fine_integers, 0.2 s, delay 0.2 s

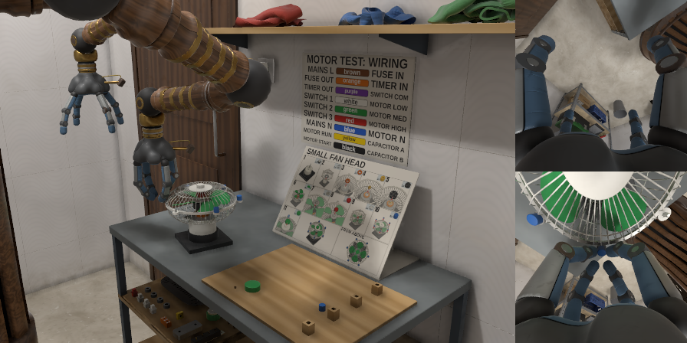R 530 193 156, 0 0 -100, -99 15 0, 22, tips 0 -23 179, 25 1 179, 0 19 177, -19 0 176. L 561 562 324, 0 0 -100, 0 -100 0, 195, tips 0 110 179, 110 0 179, 0 -110 179, -110 0 179. Base. Camera -330 -930 634, 73 62 -28, 64 -77 -1
53014,19288,15614,-20425,23864,4,2198,0,-2280,17862,2465,106,17893,8,1878,17662,-1870,-2,17635,56145,56179,32354,31404,3,-41,19540,0,10975,17884,10975,1,17884,4,-10977,17882,-10978,3,17882,0,0,0

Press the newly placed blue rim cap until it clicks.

52908,19290,16910,-20423,23861,17,4054,0,-3026,17861,3136,6,17887,8,2925,17820,-2965,-2,17827,56142,56192,32361,31414,10,-21,19540,0,10975,17884,10975,1,17884,4,-10977,17882,-10978,3,17882,2,5,-1
